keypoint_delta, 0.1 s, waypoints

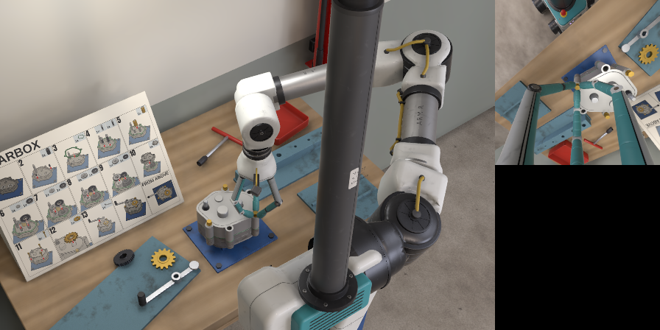R 29 1223 975, 0 100 0, -85 0 52, 9, tips 0 -11 199, 8 6 199, -10 4 200. Base. Camera 1342, 1 74 68, 100 -1 0

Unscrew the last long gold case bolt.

R501500500470499482528500518t500499500i501501500m498501500 B500500500
